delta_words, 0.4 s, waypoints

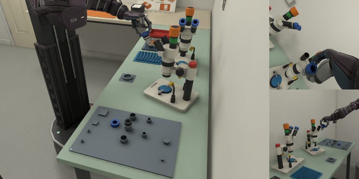R 45 354 932, 40 84 -36, 88 -47 -11, 30, tips 13 18 104, 20 60 105, 6 61 105, -8 36 47, -18 35 42. Base. Camera 651, 0 59 81, 100 0 0

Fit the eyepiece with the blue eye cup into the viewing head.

R right 51 up 25 away 25 tipnear 4 ccw 3 tipright 4 close 15t501516496i499492498m500492498r500500500l500500500
